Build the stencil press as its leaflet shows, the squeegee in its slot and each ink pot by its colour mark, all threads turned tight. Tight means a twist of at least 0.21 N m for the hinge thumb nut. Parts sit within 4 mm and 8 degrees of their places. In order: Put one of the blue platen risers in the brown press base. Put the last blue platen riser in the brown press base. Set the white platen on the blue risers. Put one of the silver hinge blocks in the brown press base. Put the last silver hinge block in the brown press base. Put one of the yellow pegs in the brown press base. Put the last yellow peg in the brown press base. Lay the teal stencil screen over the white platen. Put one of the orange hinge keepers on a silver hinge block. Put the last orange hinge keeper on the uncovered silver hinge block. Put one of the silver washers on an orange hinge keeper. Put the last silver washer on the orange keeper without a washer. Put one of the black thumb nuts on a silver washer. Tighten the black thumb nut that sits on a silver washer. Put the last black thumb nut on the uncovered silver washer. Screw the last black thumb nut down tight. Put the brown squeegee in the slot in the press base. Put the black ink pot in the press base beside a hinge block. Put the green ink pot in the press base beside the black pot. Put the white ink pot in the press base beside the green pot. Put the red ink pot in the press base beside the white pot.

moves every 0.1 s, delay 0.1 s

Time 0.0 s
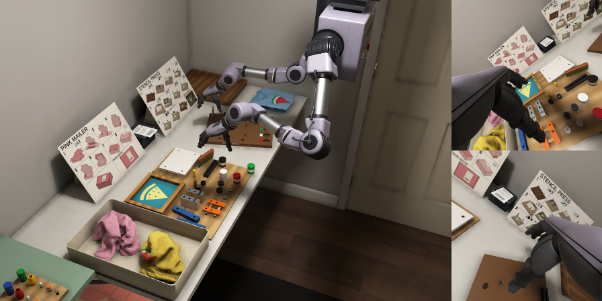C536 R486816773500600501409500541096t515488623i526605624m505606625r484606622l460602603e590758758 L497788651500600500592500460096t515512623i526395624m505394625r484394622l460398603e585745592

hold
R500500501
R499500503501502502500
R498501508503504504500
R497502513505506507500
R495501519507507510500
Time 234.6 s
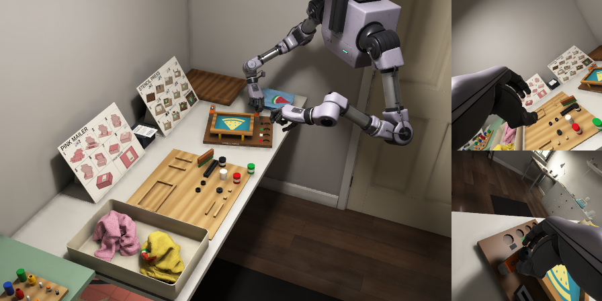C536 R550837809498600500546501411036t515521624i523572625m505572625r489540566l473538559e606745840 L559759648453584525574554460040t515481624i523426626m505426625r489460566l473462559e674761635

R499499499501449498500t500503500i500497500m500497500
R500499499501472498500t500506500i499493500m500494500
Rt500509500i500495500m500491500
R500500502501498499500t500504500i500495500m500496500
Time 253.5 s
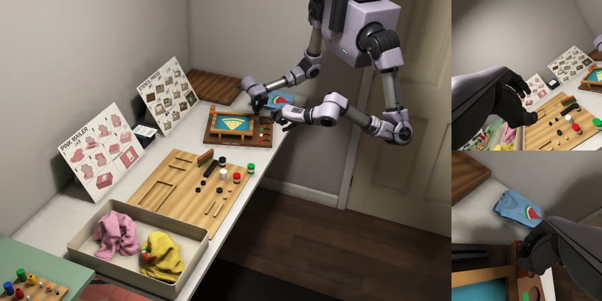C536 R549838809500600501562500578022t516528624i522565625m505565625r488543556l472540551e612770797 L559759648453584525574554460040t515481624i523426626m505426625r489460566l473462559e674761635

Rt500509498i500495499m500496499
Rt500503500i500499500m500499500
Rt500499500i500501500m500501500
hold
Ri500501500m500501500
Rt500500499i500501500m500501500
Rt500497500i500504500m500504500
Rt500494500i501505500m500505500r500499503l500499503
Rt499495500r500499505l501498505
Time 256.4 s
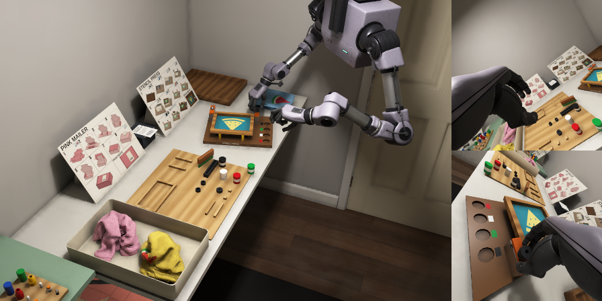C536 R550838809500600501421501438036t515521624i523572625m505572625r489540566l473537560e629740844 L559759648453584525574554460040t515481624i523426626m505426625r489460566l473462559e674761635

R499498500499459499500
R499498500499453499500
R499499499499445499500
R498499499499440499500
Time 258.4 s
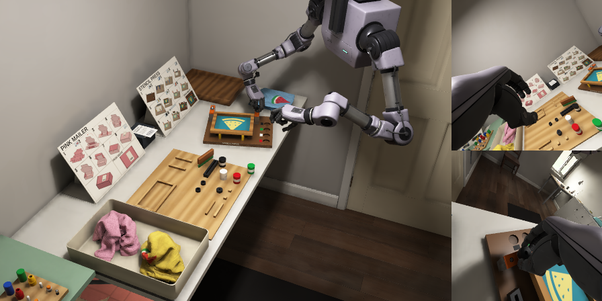C536 R550838809500600501558501418023t514527624i522565625m505564625r489540561l473537556e603751834 L559759648453584526574554460040t515481624i523426626m505426625r489460566l473462559e674760635

R501500499499564500500t502514496m500494498l500500498
R501500499499558501500r500501497l500501498
R501500500499550501500l500501498
R501500500499544501500t503513497r500501498
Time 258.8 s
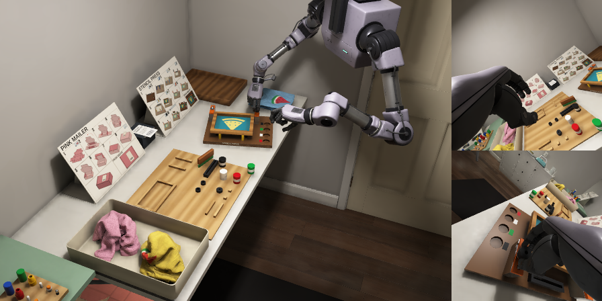C536 R550838809501600501466501406022t514528624i522565625m505565625r488542557l473538553e614738847 L559759648453584526574554460040t515481624i523426626m505426625r489460566l473462559e674760635

R501500500500541501500
R501500499500540501500i499493499r500501499l500501499
R501500499500539501500
R500500499500539501500
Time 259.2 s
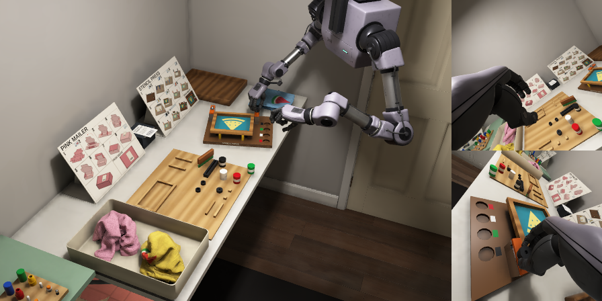C536 R550838809501600500420501440022t515528624i522566625m505565625r488543556l473539552e628740844 L559759647453584525574554460040t515481624i523426626m505426625r489460566l473462559e674760635

R500500499500539501500
R500500499500539501500
R500500499501541501500
R500500499501549501500
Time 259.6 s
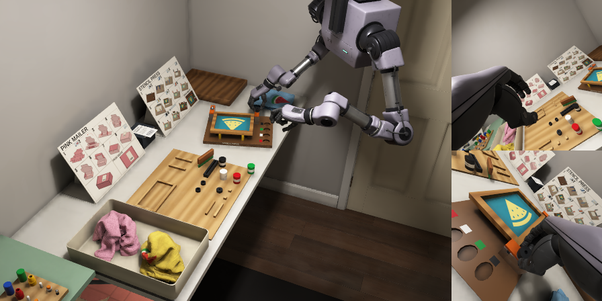C536 R550838809501600499401501490022t515528624i522566626m505565625r488543555l472539551e640748832 L559759647453584525574554460040t515481624i523426626m505426625r489460566l473462559e674761635

R499500499501558501500
R499500500501562501500
R499500500501563500500
R499500500500564500500
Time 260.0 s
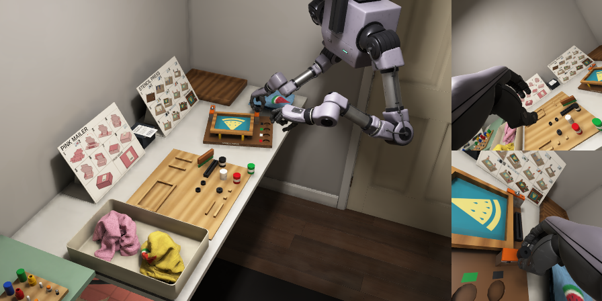C536 R550838809500600500417500555022t515528624i522565625m505564625r488543555l472539551e643758815 L559759647453584525574554460040t515481624i523426626m505426625r489460566l473462559e674761635

R499500500500563500500
R499500500501562499500
R499500500501562499500
R499500501501564499500
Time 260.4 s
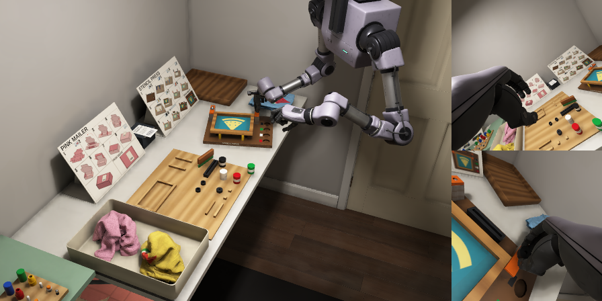C536 R550838809499600499501501600022t515528624i522565625m505564625r488543555l472539551e630768799 L559759647453584525574554460040t515481624i523426626m505426625r489460566l473462559e674761635

R500500501500558499500
R500499501500537498500
hold
hold
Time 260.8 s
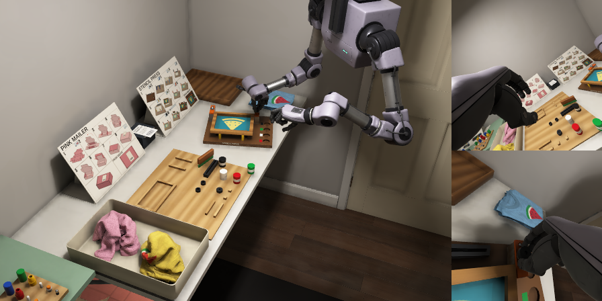C536 R550838809500600500562501579022t514527624i522565625m505564625r488543555l472539551e613770797 L559759647453584525574554460040t515481624i523426626m505426625r489460566l473462559e674761635

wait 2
Rt501510498i500495499m500497499l500501500
Rt500503500i500499500m500499500
Rt500499500i500501500m500501500l500499500
R500500500l500499500
Ri500501500m500501500
Rt500500499i500501500m500501500
Rt500497500i500504500m500504500
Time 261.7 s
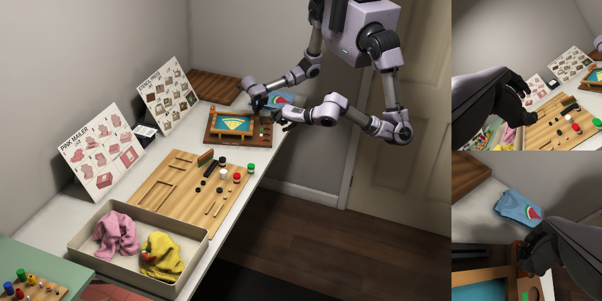C536 R550838809500600500562500579026t514525624i522566626m505565625r488543555l473539551e612770798 L559759647453584525574554460040t515481624i523426626m505426625r489460566l473462559e674761635

Rt501494500i501506500m500506500r500499503l500499503
Rt501495500r500497506l500499505
Rt501498500m500503500r500497507
R500500500500495500500t500501500m500502500r500499506l500499505
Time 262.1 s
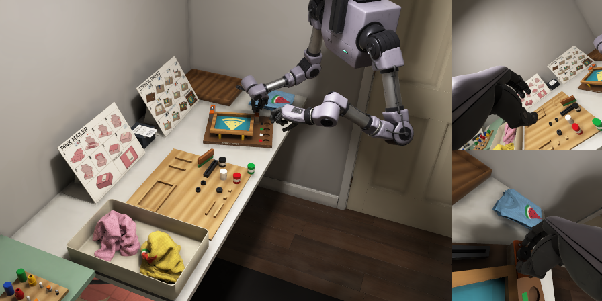C536 R550838809500600500562500579036t515520624i523572626m505571625r489541560l473538555e612770797 L559759647453584525574554460040t515481624i523426626m505426625r489460566l473462559e674761635

R500500500500476500500r500500504
R500501500500457500500r500500503
R501501499500446501500
R501500500500443501500
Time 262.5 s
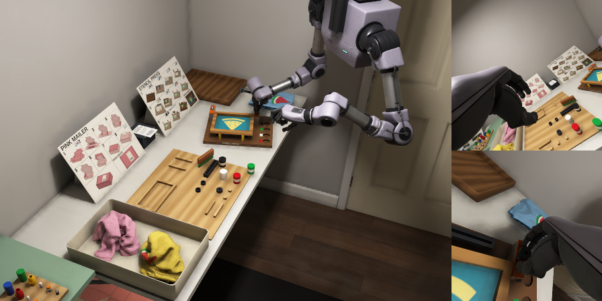C536 R549838809501600499525500597036t515521624i523572626m505572625r489540565l473537559e619770797 L559759647453584525574554460040t515481624i523426626m505426625r489460566l473462559e674761635

R501499500501444501500
R500500500500443501500
R500500499500442501500
R500499500500443501500
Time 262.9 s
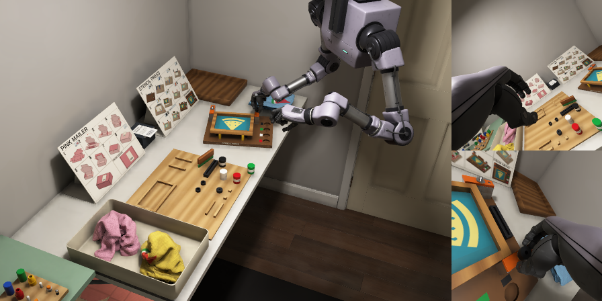C536 R550838809501600500448500585036t515521624i523572626m505572625r489540566l473537559e636765803 L559759647453584525574554460040t515481624i523426626m505426625r489460566l473462559e674760635

R501499500499444501500
R501500500499444501500
R501499500499447501500
R500499500499449500500
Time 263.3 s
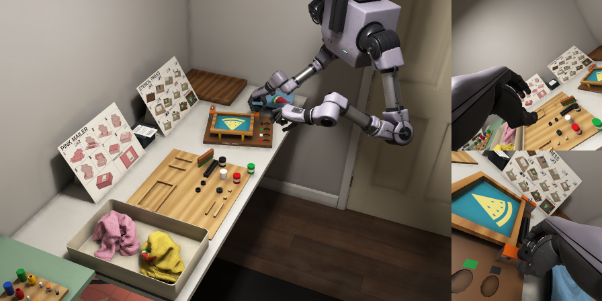C536 R550838809501600501405500532036t515521624i523572626m505572625r489540566l473537559e644755820 L559759648453584526574554460040t515481624i523426626m505426625r489460566l473462559e674760635

R500499500498454500500
R499499501498459501500
R500499501499462500500
R500499501500462500500
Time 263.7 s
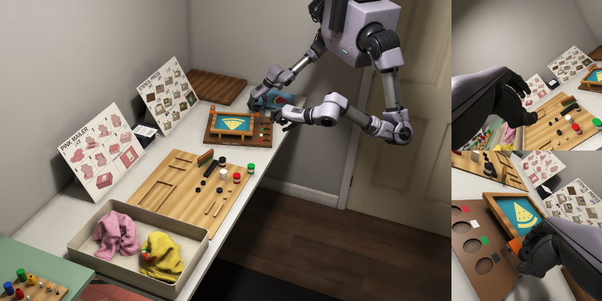C536 R550838809500600500408500462036t515521624i523572626m505572625r489540566l473537559e638746834 L559759647453584525574554460040t515481624i523426626m505426625r489460566l473462559e674761635

R500499500500462499500
R500500500499462499500
R499499500499459499500
R499498500499455499500
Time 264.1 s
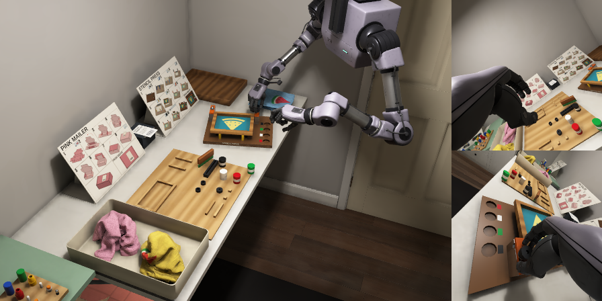C536 R550838809500600501440501420036t515521624i523572626m505572625r489540566l473537559e625738845 L559759648453584525574554460040t515481624i523426626m505426625r489460566l473462559e674761635

R499498499499450499500
R499498499499448499500
R500499499499455499500t500503500i500496500m500497500
R499499500499474499500t500506500i499492500m500494500
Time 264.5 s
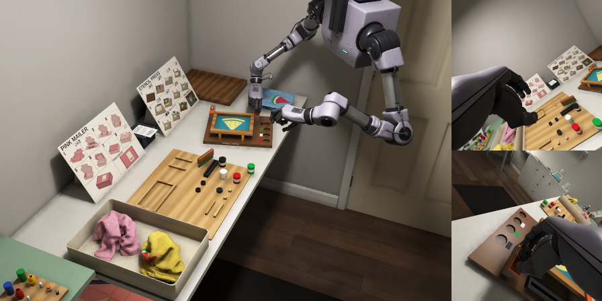C536 R550838809499600501497501400036t515521624i523572626m505572625r489540566l473537559e611740845 L559759648453584525574554460040t515481624i523426626m505426625r489460566l473462559e674761635

Rt500509500i499490500m500491500
Rt500511500i499494499m500490500
Rt500498500i500498499m500495500
Rt502512497i499491498m500496498r500500499
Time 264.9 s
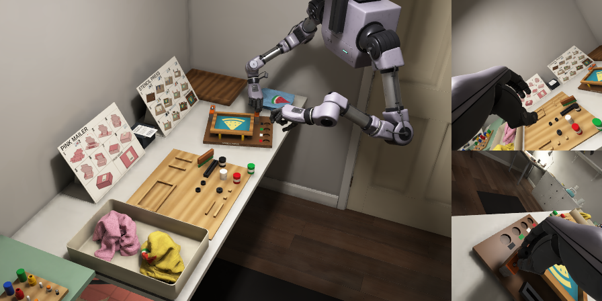C536 R550838809499600500520500402023t514527625i522565626m505565626r489540566l473537559e607743842 L559759648453584525574554460040t515481624i523426626m505426625r489460566l473462559e674761635

R500500500t503527490i499485495m500490494r500500497l500500498
Rt503530489i499484495m500489494
Rt504530489i499483495m500488495r500500497l500500497
Rr500500497
Rl500500498
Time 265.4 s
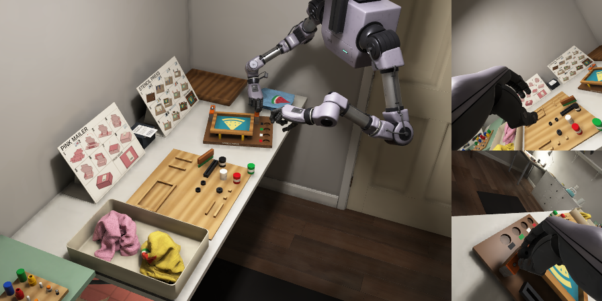C536 R550838809500600500519500402021t514528624i522564626m505564625r489540563l473537557e607744842 L559759647453584525574554460040t515481624i523426626m505426625r489460566l473462559e674761635

Ri499483494m500488495r500500497l500500498
hold
R500500500500509500500r500501497l500501498
R500500500500528500500
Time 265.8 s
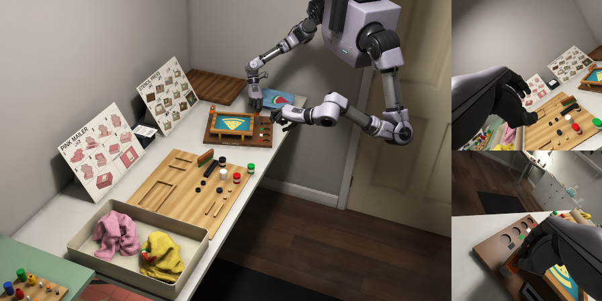C536 R550838809500600500519500402021t514528624i522564626m505564625r489540559l473537554e607744842 L559759647453584525574554460040t515481624i523426626m505426625r489460566l473462559e674761635

R500500500500544500500
R501500500500550500500t506533486i499482493m500486494r500501499l500501498
R501501500500548500500t507538482i498479491m500484492
R501500500500544501500t507539482i498478491m500483492r500501499
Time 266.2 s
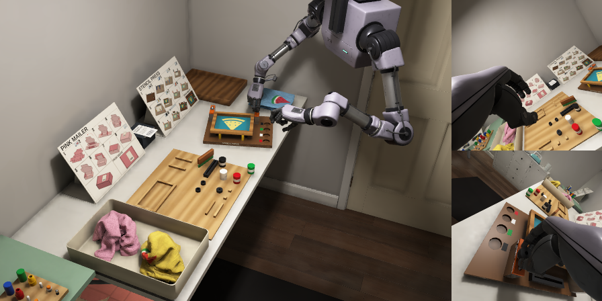C536 R550838809501600500461500408020t514528624i522564626m505564625r488541557l473539552e615737847 L559759647453584526574554460040t515481624i523426626m505426625r489460566l473462559e674760635

R501500500500540501500i498477491r500501499l500501499
R500500500501538501500r500501499
R500500500501539501500
R500500500501539501500
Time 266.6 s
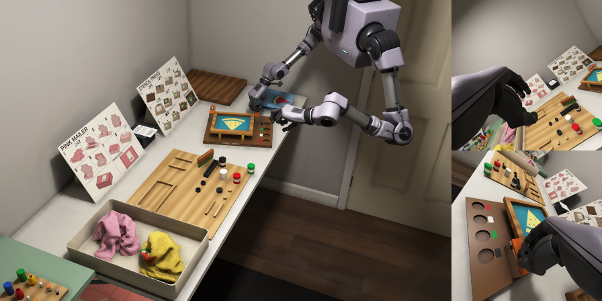C536 R550838809501600500417501444020t514529624i522564626m505564625r488543556l472540551e630740843 L559759647453584525574554460040t515481624i523426626m505426625r489460566l473462559e674760635

R500500500500539501500
R500500500501540500500
R500500500501537500500
R500500500501530501500
